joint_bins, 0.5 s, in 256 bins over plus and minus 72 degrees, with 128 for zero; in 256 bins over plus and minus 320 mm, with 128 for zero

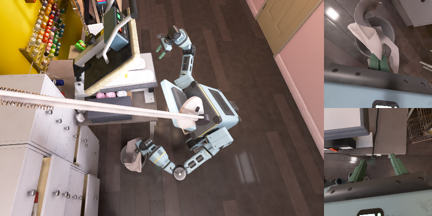R joints 120 129 -13 109 127 -110 13, 256 -513 917, 52 -7 -85, -13 -99 0, 62. L joints 119 16 -78 89 -124 83 84, 664 10 486, 33 -13 -93, 20 -96 20, 2. Torso joints 26. Camera 727 413 1986, -24 -40 -88, -90 42 5

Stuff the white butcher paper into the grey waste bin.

128 128 128 128 128 128 128 144 128 126 122 125 126 121 104 0 128
